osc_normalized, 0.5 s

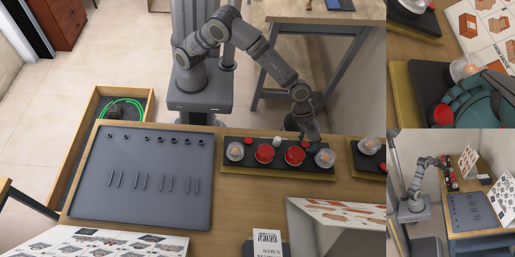R 374 443 922, 0 -1 -100, 82 57 0, 27, tips 13 18 105, 20 58 105, 5 58 105. Base. Camera 871 110 1735, -55 -8 -83, -10 99 -3

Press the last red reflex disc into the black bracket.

[0.001, 0.001, 0.012, 0.000, 0.000, 0.000, 0.28, -0.005, -0.086, 0.018, 0.005, 0.038, 0.007, 0.001, 0.037, 0.009, 0.000, 0.000, 0.000]
